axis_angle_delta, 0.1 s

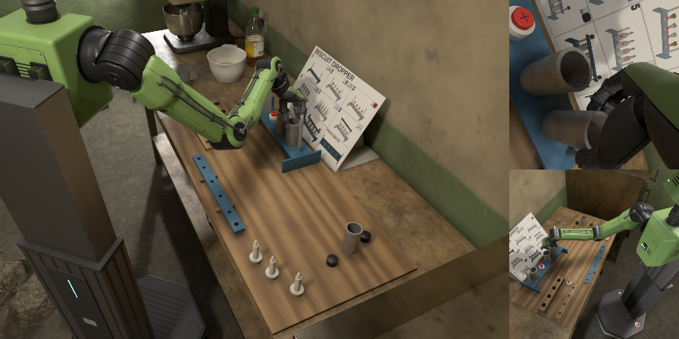R 517 -450 148, -38 -27 -88, 87 -43 -24, 46, tips 15 17 124, 24 78 126, 6 77 125, -10 40 66. Base. Camera -622 -697 969, 71 24 -66, 32 -95 0

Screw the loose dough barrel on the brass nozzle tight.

position: 0.1 0.2 -0.1; rotation: -0.28 0.20 0.94 10.6; gripper: 2.9; thumb: 0.0 0.4 0.0; index: 0.0 -0.1 0.0; middle: 0.0 -0.5 0.0; ring: 0.0 0.0 0.0
